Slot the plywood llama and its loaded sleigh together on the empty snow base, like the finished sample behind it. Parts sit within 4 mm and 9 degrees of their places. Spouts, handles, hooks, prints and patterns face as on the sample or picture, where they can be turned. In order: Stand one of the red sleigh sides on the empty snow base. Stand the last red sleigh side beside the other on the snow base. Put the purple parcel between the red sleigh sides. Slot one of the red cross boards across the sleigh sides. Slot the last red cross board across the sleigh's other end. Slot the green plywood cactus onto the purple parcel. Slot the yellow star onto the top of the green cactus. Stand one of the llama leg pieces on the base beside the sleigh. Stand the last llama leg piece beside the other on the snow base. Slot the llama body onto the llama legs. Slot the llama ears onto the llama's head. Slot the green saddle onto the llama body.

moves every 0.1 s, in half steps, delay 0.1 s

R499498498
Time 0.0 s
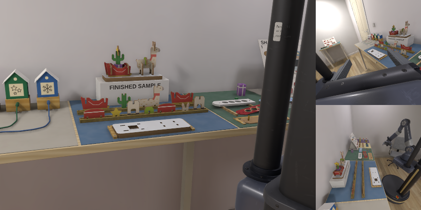C516 R604529470401507514514496599110e637453426

B501500502
R501500497 B503500509
B506501517
B509501526
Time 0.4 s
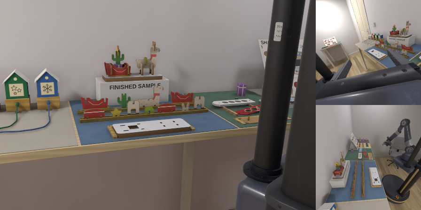C516 R602529471401507512512496599110e637453427

B512501534
B515501542
B518502549
B520502556
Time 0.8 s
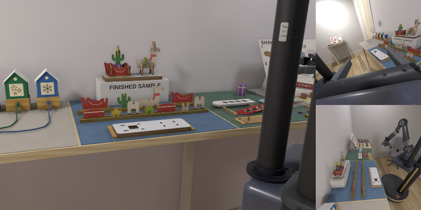C516 R595529475400507501501496600110e635453434

B522503562
B524503568
B525503571
B526503575
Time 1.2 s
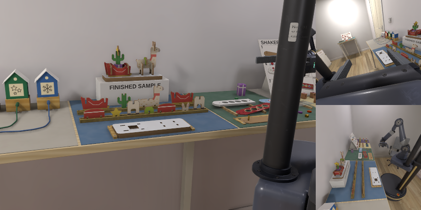C516 R582529481402507481481496598110e630453448

B527504578
B528504579
B529504581
B529504582
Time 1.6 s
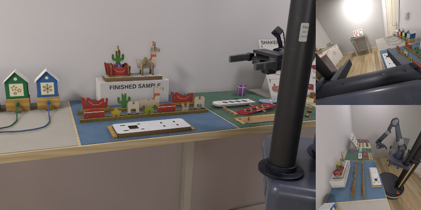C516 R565529484409507458458496591110e619453463

B528504579
B527504576
B526503574
B524503571
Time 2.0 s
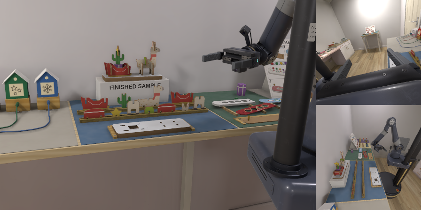C516 R547529483422507438437496578110e604453476

B523503567
B522503561
B520502555
B517502549
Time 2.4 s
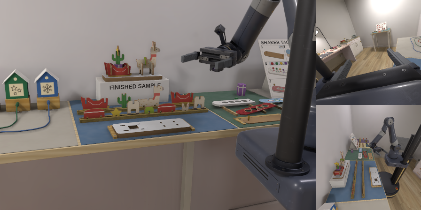C516 R533529478436507423423496564110e590453483

B514501541
B512501533
B509501525
B506501517
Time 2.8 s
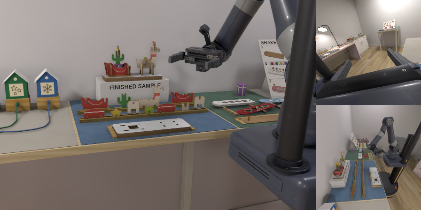C516 R525529474446507416416496554110e580453486

B503500508
hold
hold
hold
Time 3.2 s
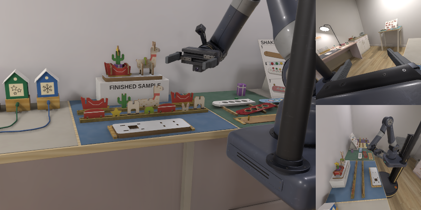C516 R524529474447507415415496552110e578453487

R505508524503506497460
R509518550505512491460
R514528572509516486460
R514534585516518481460
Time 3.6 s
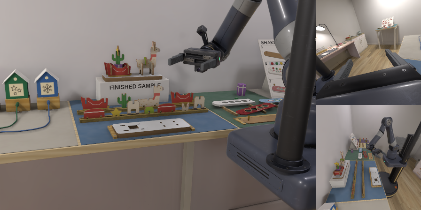C516 R525532481443512419418498557096e579453489

R516536593518518475460
R517536590518518475460
R516536588518518475460
R518536588518518475460
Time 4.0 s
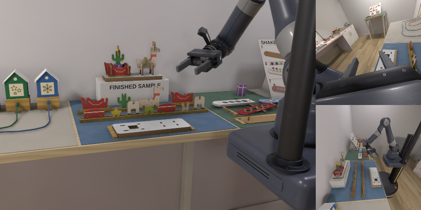C516 R528540502436533430427503568060e584455493

R516534584518516475461
R517534586517518474500
R518534588517518474500
R518534588518518475500
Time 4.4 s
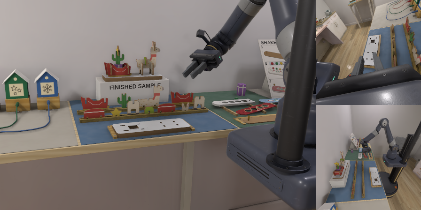C516 R531548521436554445438507578024e587456497

R519534590518520475500
R520534593517520478500
R521534595517520478500
R521536595518520480500
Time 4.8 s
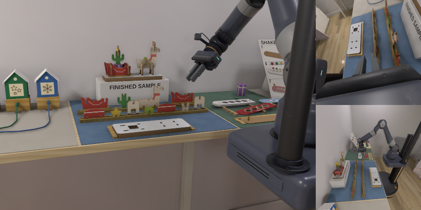C516 R535556542440570462451506587016e588460501

R518534588515518483500
R516530578512516487500
R512526562511512489500
R510522548508510493500
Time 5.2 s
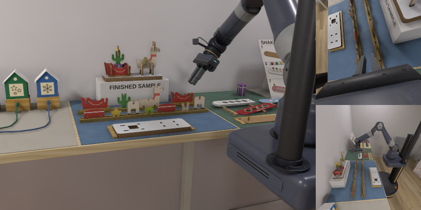C516 R538563561445580477463502593016e588465508

R506518532505506496500
R502514516504502499500
R501508508
hold
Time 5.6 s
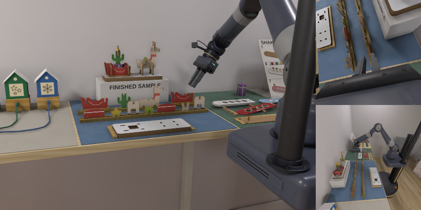C516 R539567567447583481467500594016e587469511

R502500499
hold
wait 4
R502496495
hold
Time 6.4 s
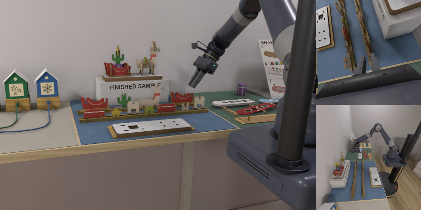C516 R539567567447583481467500594016e587470512

hold
hold
R483516494500502500500
R464534486
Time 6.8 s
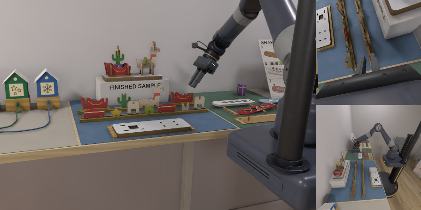C516 R539567567447583482467500594016e588469511

R461546483
R467546487
R475538491
R483528494
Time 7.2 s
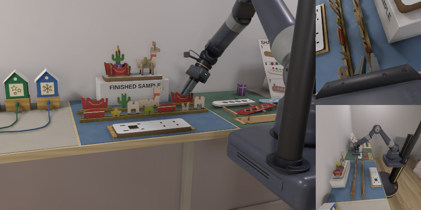C516 R531577564447583482468500595016e583474514

R491512495
R499502496
hold
hold
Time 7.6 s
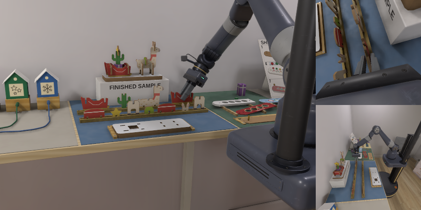C516 R529580564447583482468500595016e581476515

R502498499500500500484
hold
hold
hold
R501494497
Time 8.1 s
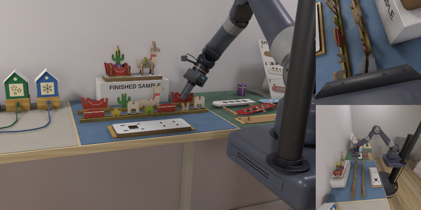C516 R529580564447583482468500595006e581476515

R501474497
R500452494
R494444485
R484446472
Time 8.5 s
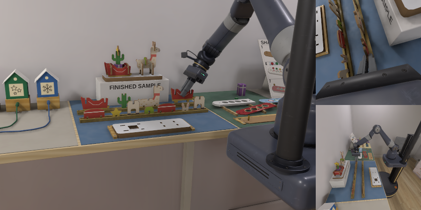C516 R529575563447583482468500595005e581473512

R468456452
R454470432
R447486420
R444494415
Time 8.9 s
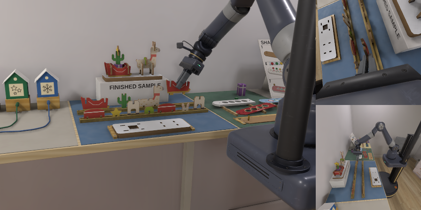C516 R522566553447583482468500595005e579464504

R442500413
R442504413
R444504413
R444504415
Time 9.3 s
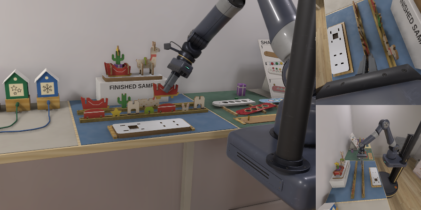C516 R509566534447583482468500595005e573459494

R442504415
R444504415
R444504415
R445504416
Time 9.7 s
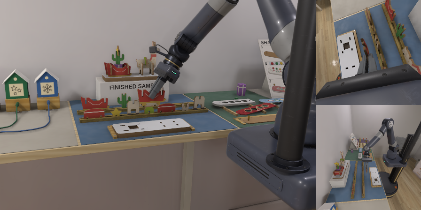C516 R496567515447583482468500595005e566456485

R448506424
R456510434502500499500
R466514447
R475516460
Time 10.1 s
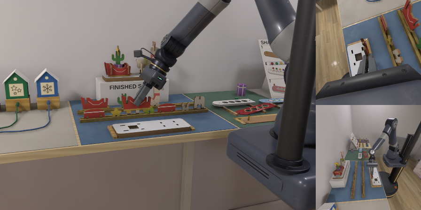C516 R485569498447583482468500595005e560456477

R487518479
R497516493
R502510499
R502504499
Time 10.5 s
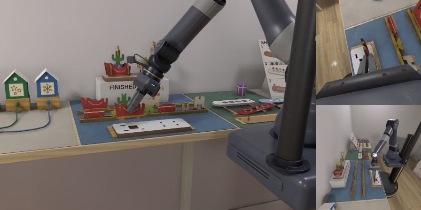C516 R481573493447583482468500595005e556458476

hold
R502500499
hold
hold
hold
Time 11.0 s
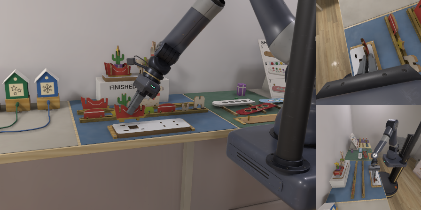C516 R481574493447583482468500595005e555458476

hold
hold
R503498501
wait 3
R506506498498500501500
R509512494
R507510497
hold
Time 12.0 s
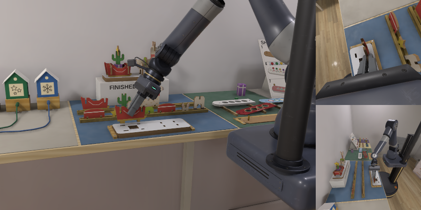C516 R481576492447583482468500595005e555459477

hold
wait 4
R502500499
R501502497
R501504497
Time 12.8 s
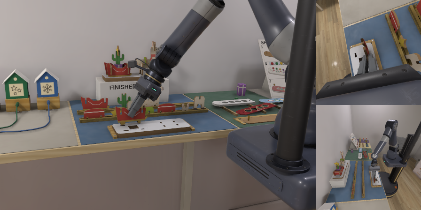C516 R482576492447583482468500595005e555459477

R502506499
R503508501
R503510501
R502510499
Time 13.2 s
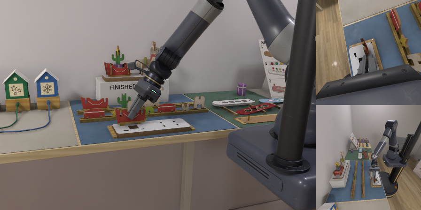C516 R482578492447583482468500595005e554460477

R500512500
R500512500
R500516500
hold
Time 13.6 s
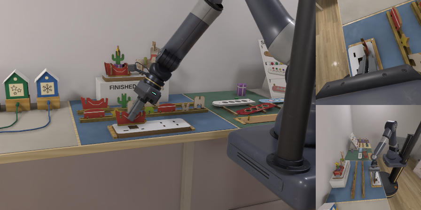C516 R481579492447583482468500595005e553461478

hold
R502508499
R502500499
R502498499
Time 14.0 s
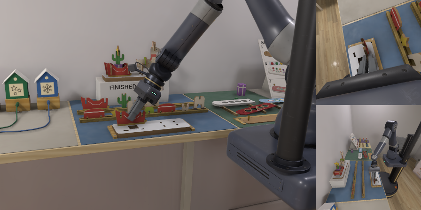C516 R482579492447583482468500595005e553461478

hold
hold
R502498499500500500511
hold
hold
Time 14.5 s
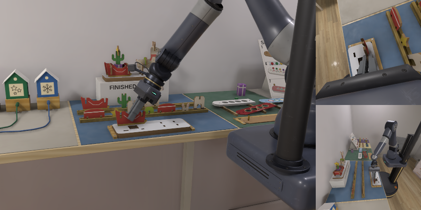C516 R482579492447583482468500595009e553461478

hold
R503484501
R503462501
R500448504
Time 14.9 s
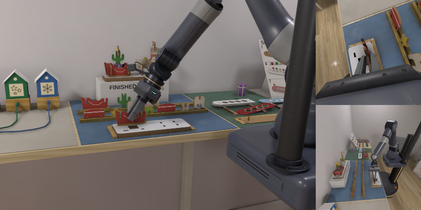C516 R481578492447583482468500595016e554460477

R493448514
R479460534
R463474558499500503500
R453486577
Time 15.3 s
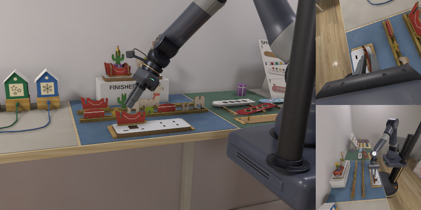C516 R479568496447583482468500595016e558457476

R448496585499500503500
R444500587500500504500
R442504588498500505500
R447506584
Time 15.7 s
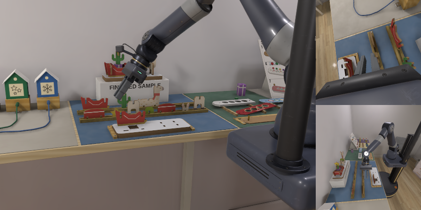C516 R467566514445581481467501595016e552466485

R452506575500502504500
R460506561
R466506550
R475506536501500502500
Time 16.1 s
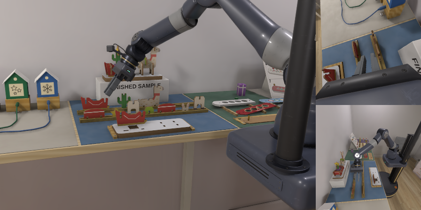C516 R456568530444580480468501595016e545480495

R483508522
R492506512
R498502505
R500498500
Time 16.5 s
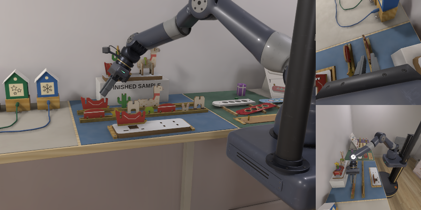C516 R451570536443580480467501595016e543487498

hold
hold
hold
R488512492501500502500
R477526486
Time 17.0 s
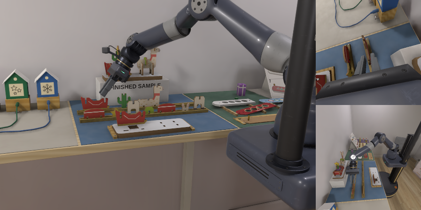C516 R451570536443580480468500595016e543488499

R473534485501500502500
R477532490
R482526492
R487518494
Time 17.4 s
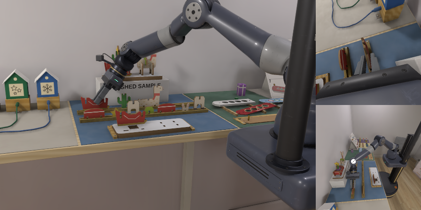C516 R444578534442579480467500595016e538494498

R494508496
hold
hold
hold
R502498499
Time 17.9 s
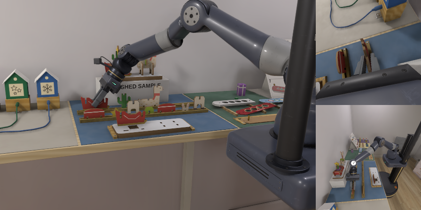C516 R443580533442579480468500595016e537496498

R502498499500500500484
hold
hold
hold
R502494499
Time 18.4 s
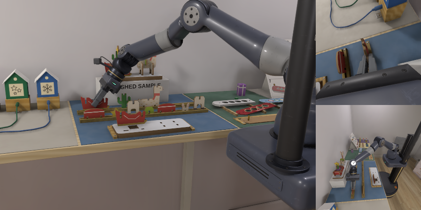C516 R443580533442579480467500595006e537497498

R502474499
R505452496
R517446483
R530452467
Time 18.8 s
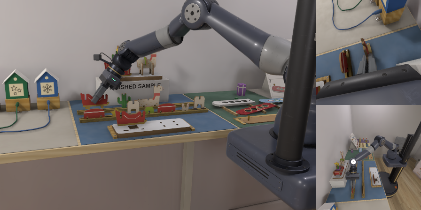C516 R443575533442579480468500595005e538493497

R545456445
R557462428
R565470420
R567476419
